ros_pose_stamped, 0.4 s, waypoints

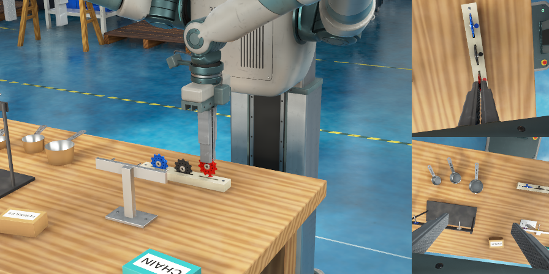R 542 -264 356, 0 0 -100, 0 100 0, 128. L 441 82 70, 0 0 -100, -100 0 0, 4. Camera 1597 719 612, -82 -45 -35, -48 88 -2
right_pose: {position: {x: 0.5419, y: -0.2644, z: 0.3560}, orientation: {x: 0.000, y: -1.000, z: 0.000, w: 0.001}}
right_gripper: {position: 0.1280}
left_pose: {position: {x: 0.4405, y: 0.0820, z: 0.0698}, orientation: {x: 0.707, y: -0.707, z: 0.000, w: 0.001}}
left_gripper: {position: 0.0039}

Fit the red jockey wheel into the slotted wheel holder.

right_pose: {position: {x: 0.5417, y: -0.2649, z: 0.3559}, orientation: {x: 0.000, y: -1.000, z: 0.000, w: 0.001}}
left_pose: {position: {x: 0.4397, y: 0.0816, z: 0.0591}, orientation: {x: 0.707, y: -0.707, z: -0.001, w: 0.000}}
left_gripper: {position: 0.0000}
